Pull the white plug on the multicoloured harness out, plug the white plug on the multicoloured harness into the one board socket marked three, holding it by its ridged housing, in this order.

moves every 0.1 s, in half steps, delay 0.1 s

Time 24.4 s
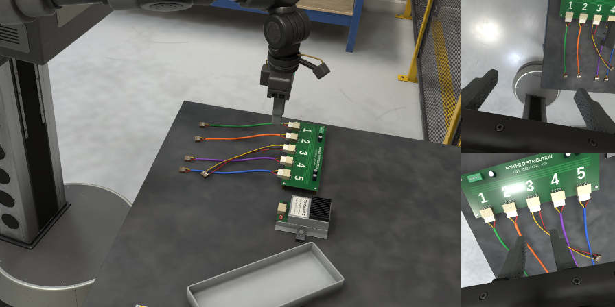C538 R540692535503600499481500402033e478611522 L530643584500600500466500406110e501570640

done
